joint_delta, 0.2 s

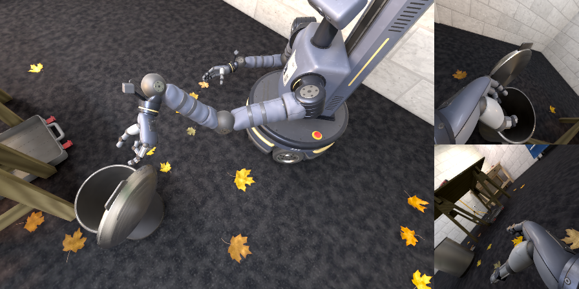R joints -9 30 -10 107 92 -24 20, 492 -143 195, 24 96 -15, 97 -25 -5, 96, tips 15 -12 123, 21 106 124, 4 106 125, -13 107 122, -28 104 102. L joints 68 14 5 68 -52 -101 121, 650 546 518, 67 54 -51, 71 -67 22, 34, tips 15 -13 124, 15 -80 125, 6 -44 74, -10 -41 66, -21 -39 59. Torso joints 13. Camera 350 771 1079, 4 -47 -88, -99 -16 3

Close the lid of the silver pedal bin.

R500498501497504499494500 L504492482542415439455501t501500500i500500500m500500499r500500500l500500500 T502
